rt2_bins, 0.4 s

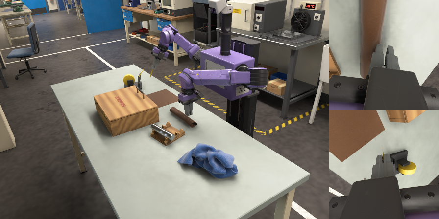R 457 -207 1067, 48 -12 -87, 84 -23 49, 1. L 458 199 921, 0 0 -100, -100 -3 0, 8. Base. Camera 1118 1264 1644, -38 -79 -48, -88 47 -8

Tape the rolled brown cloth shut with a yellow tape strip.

0 120 178 120 123 111 144 255 133 128 128 128 128 128 230 128 128 128
